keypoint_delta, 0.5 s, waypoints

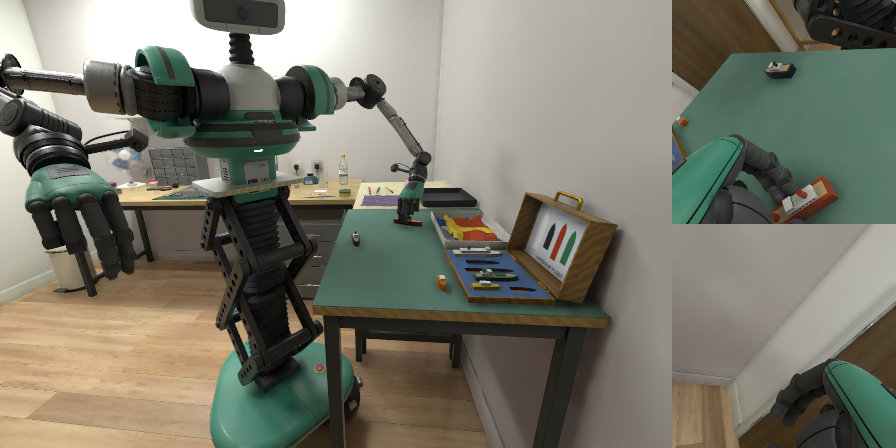R -275 147 332, 18 97 -17, 71 -25 -66, 21, tips 14 29 124, 24 65 125, 7 65 126, -10 40 66, -21 39 60. L 241 324 1048, 0 100 0, 57 -1 82, 19, tips 15 -28 125, 23 -62 126, 6 -63 125, -10 -40 66, -21 -39 59. Base. Camera 347, -1 30 95, 100 4 0

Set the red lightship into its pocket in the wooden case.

R500500500497501503503499497t500501500i500500500m500500500r500500500l501500500 L501462496489500485511500517t502482495i499509497m499508498r500500497l500500497 B500500500
